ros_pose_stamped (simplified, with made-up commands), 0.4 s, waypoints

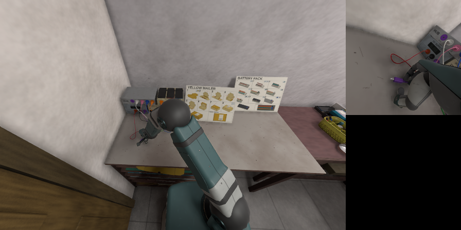R 457 408 -2, -6 7 -100, 80 60 0, 12, tips 17 28 107, 17 66 108, 7 44 74. Base. Camera 19 176 757, 68 3 -74, 4 -100 0
pose: {position: {x: 0.4573, y: 0.4084, z: -0.0019}, orientation: {x: -0.446, y: -0.894, z: -0.018, w: 0.040}}
gripper: {position: 0.0123}
thumb: {thumb_x: 0.0172, thumb_y: 0.0277, thumb_z: 0.1066}
index: {index_x: 0.0173, index_y: 0.0662, index_z: 0.1075}
middle: {middle_x: 0.0067, middle_y: 0.0438, middle_z: 0.0744}
base: {forward: 0.0000, left: 0.0000, turn_left: 0.000}

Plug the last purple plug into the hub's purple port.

pose: {position: {x: 0.4564, y: 0.4134, z: 0.0334}, orientation: {x: -0.422, y: -0.906, z: -0.016, w: 0.025}}
gripper: {position: 0.0125}
thumb: {thumb_x: 0.0171, thumb_y: 0.0278, thumb_z: 0.1066}
index: {index_x: 0.0173, index_y: 0.0658, index_z: 0.1075}
middle: {middle_x: 0.0066, middle_y: 0.0439, middle_z: 0.0746}
base: {forward: 0.0001, left: 0.0000, turn_left: 0.000}
